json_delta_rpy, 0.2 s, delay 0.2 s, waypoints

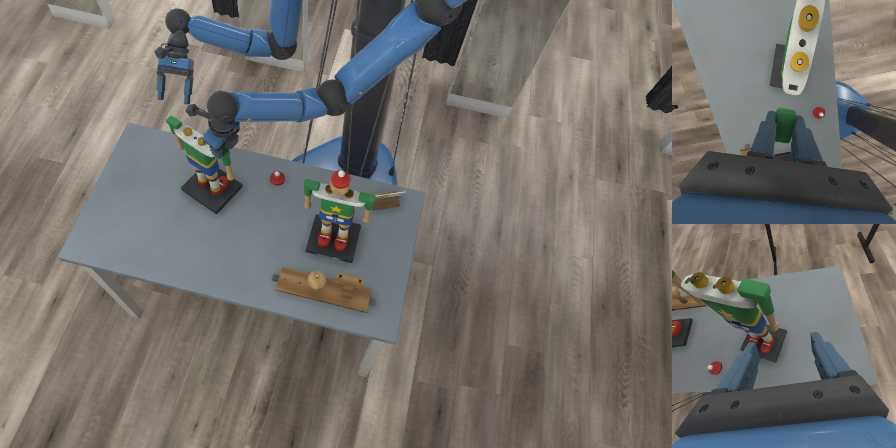R 422 -436 304, 68 24 -69, 33 -94 0, 72. L 535 -179 359, -2 -19 -98, -99 12 -1, 25. Base. Camera 1176 459 1637, -42 -17 -89, -47 88 5

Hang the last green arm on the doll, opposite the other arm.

{"right": {"position": {"x": 0.6, "y": 0.1, "z": -0.3}, "rotation": {"roll": 0.1, "pitch": -0.2, "yaw": 0.0}}, "left": {"position": {"x": -10.8, "y": -33.2, "z": -12.1}, "rotation": {"roll": 0.1, "pitch": 0.1, "yaw": -0.2}, "grip": 0.00}, "base": {"forward": 0.1, "left": 0.5, "turn_left": 0.0}}
